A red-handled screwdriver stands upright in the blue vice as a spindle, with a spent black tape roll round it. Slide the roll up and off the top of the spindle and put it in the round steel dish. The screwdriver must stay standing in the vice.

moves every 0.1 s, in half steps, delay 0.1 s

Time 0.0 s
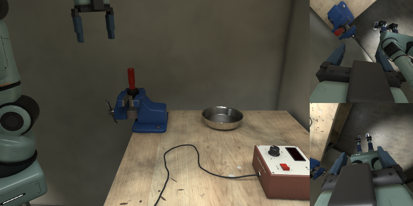C522 R411530319500600500422500438094e342496336 L453519438500600500421500438094e387489417

hold
L501504503499496497500
L503512505498490493495
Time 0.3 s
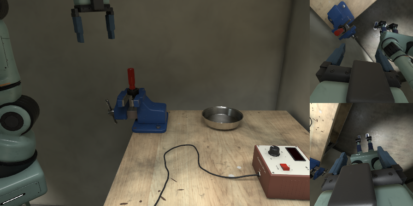C522 R411530319500600500422500438094e342496336 L453519438500600500421500438094e387489417

L506522508496480486500
L509530511494472479500
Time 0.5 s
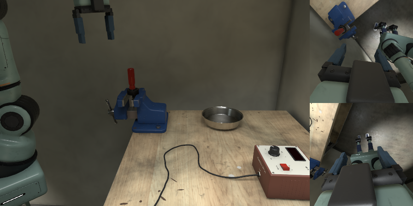C522 R411530319500600500422500438094e342496336 L454520438502600499423501436089e387489417

L512536515492466474500
L511538516490464473495
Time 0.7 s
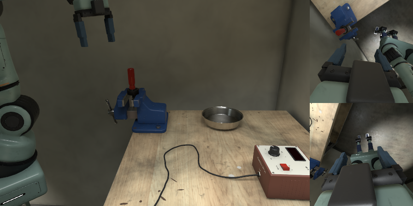C522 R411530319500600500422500438094e342496336 L455523439508600498429504429089e384489416

L513540519490462473500
L513540517490462473500
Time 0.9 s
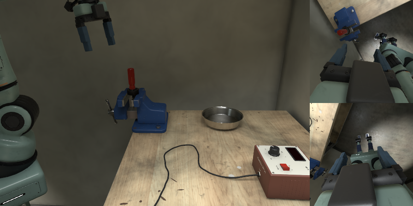C522 R411530319500600500422500438094e342496336 L456526440516599496438507422084e381490415

L513538519492462472500
L511538518492462472495
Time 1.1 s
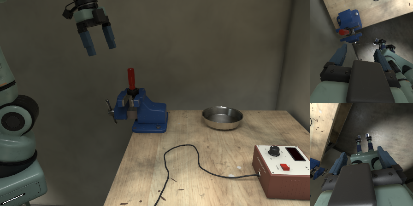C522 R411530320500600500422500438094e342496336 L457530442524597496447509415084e377490414

L511538518492462472500e466508468
L511538518491462472500
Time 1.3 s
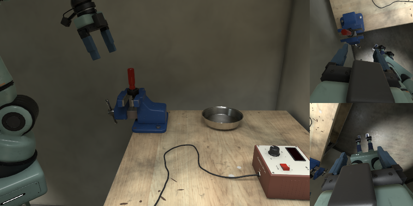C522 R411530319500600500422500438094e342496336 L458533444532595497458511410079e374491412

L513538519491462472500
L512536521491462472500
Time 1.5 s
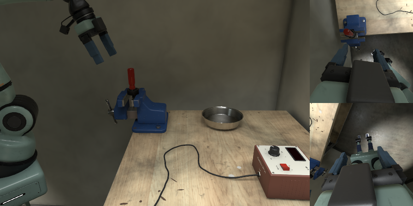C522 R411530319500600500422500438094e342496336 L459536445540592498469512406079e371491409

L509530518492470478500e474508489
L505518510496482488497e473506512
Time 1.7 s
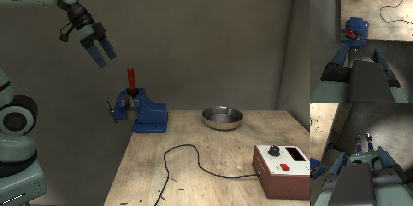C522 R411530319500600500422500438094e342496336 L460539447548588500481511403079e369492407

Le472506533
Le470506547
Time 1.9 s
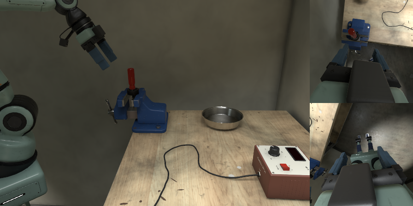C522 R411530319500600500422500438094e342496336 L460540448550586502486510402076e367493407

L499500502501500498500e471508549
L502508507498490493500e468510540
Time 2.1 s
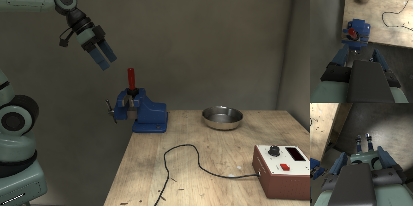C522 R411530319500600500422500438094e342496336 L460541448551586502486510401076e365493411

L506522513497478484496e469510517
L509532518492468478500e470512503
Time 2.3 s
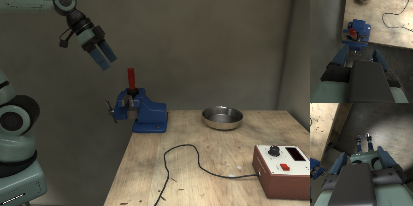C522 R411530319500600500422500438094e342496336 L460541448552585503489510401072e362494415

L510536520492464474500e470512496
L509536522492462472500e472512497
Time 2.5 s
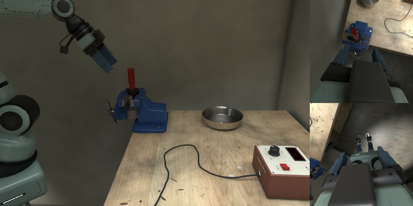C522 R411530319500600500422500438094e342496336 L461544450557582506499508400072e360495415

L508536522492464472500e473510497
L507530517493470477500e482508498
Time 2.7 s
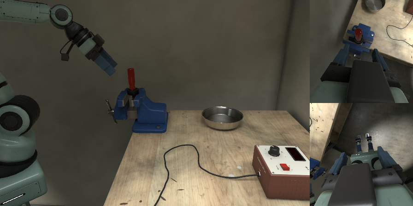C522 R411530320500600500422500438094e342496336 L462547452563577511511505401072e357496415

L504522512493476483500e488506498
L504514508e494504500
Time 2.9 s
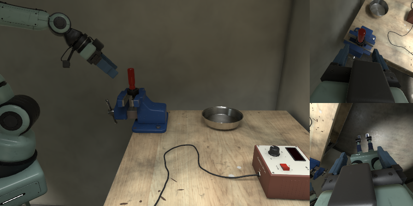C522 R411530319500600500422500438094e342495336 L463550453567573515520502402072e355496415

L501508504497492495500e494504504
L501504503
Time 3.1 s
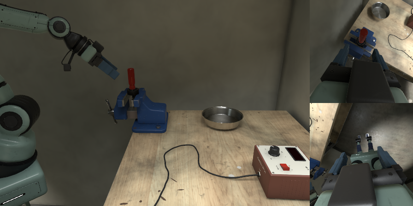C522 R411530319500600500422500438094e342496336 L463551454568571517524500403072e355497415

hold
hold
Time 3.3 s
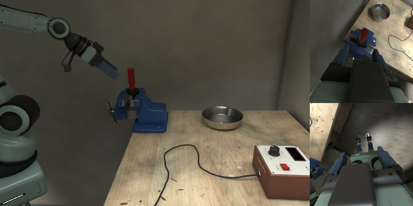C522 R411530320500600500422500438094e342496336 L463551454568571517525500403072e354497415

hold
L516518503
L534536507
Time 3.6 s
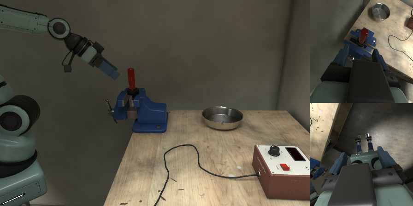C522 R411530319500600500422500438094e342496336 L463551454568571517525500403072e354497416

L551556511
L559564513
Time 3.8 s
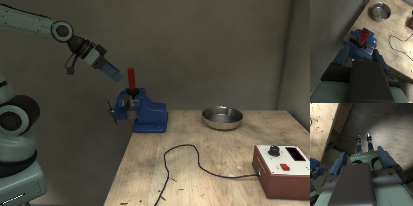C522 R411530319500600500422500438094e342496336 L466555455568571517525500403072e357496417

L556562515
L551554513
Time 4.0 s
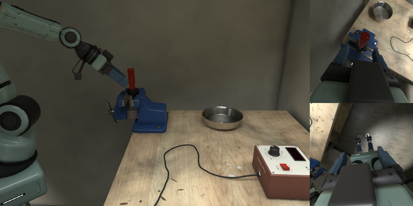C522 R411530319500600500422500438094e342496336 L471560456568571517525500403072e363494420

L539542511
L529532508
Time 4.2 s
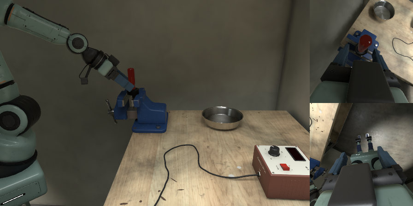C522 R411530320500600500422500438094e342496336 L475565457568571517525500403072e370492423

L517518506
L508508501
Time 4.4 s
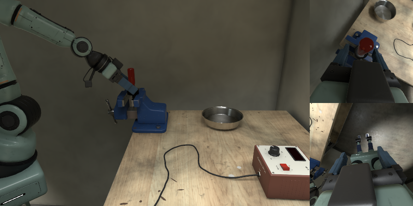C522 R411530319500600500422500438094e342496336 L478567458568571517525500403072e374491425

hold
L500500500501500498467
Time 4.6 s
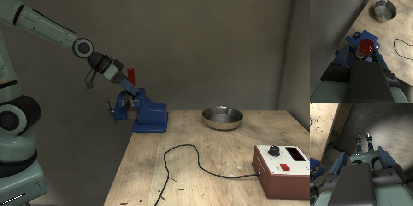C522 R411530320500600500422500438094e342496336 L478568458568571517525500403072e375491426

hold
hold
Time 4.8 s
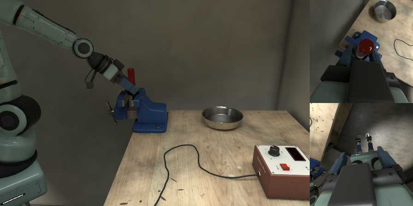C522 R411530319500600500422500438094e342496336 L478568458569571518525500403044e376491425

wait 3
L500490500
L500478500499498502500
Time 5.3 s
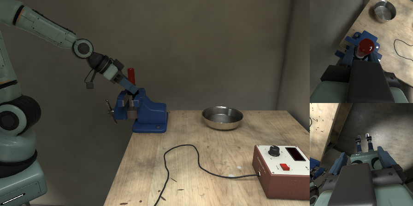C522 R411530319500600500422500438094e342496336 L478568458569570518525500403044e375491426

L500462500
L500450500
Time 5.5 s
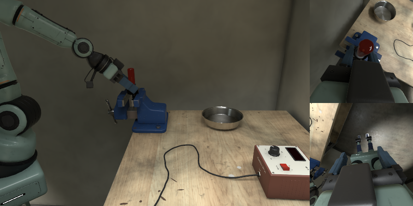C522 R411530320500600500422500438094e342496336 L478567458569571518525500403044e375491425

L500434500
L500418500
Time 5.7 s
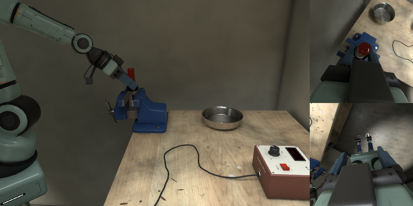C522 R411530319500600500422500438094e342496336 L478563458568571518526500403044e374491423

L500408500
L501408498
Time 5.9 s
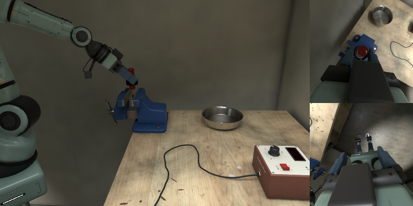C522 R411530320500600500422500438094e342496336 L478556458568571518526500403044e372491422

L500420500
L500436500
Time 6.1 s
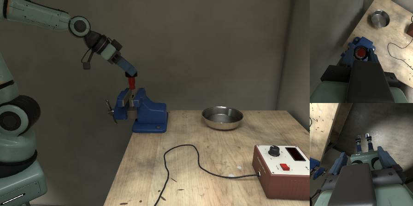C522 R411530319500600500422500438094e342496336 L478549458568571518526500403044e370492420

L502458501
L502476501
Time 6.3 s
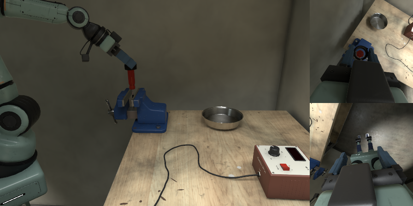C522 R411530319500600500422500438094e342496336 L478543458568571518526500403044e369492420

hold
hold
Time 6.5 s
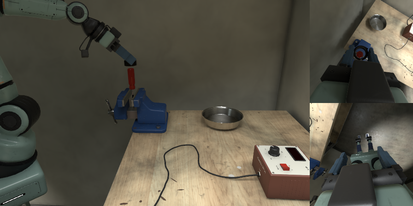C522 R411530319500600500422500438094e342496336 L478540458568571518526500403044e369492420

hold
L522500497500498500500
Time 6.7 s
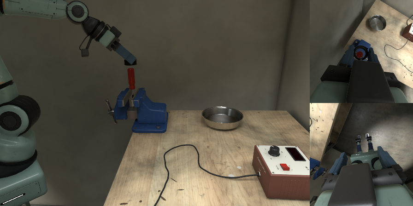C522 R411530319500600500422500438094e342496336 L478540458568571518526500403044e369492420

L546500494500494500500
L582502489502490501500
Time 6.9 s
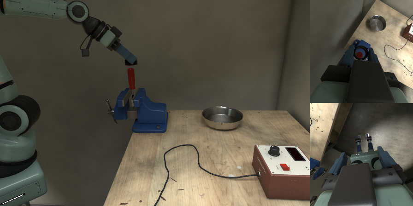C522 R411530320500600500422500438094e342496336 L480539457568571518526500403044e369492420

L608508487502486501500
L623516486501484498500
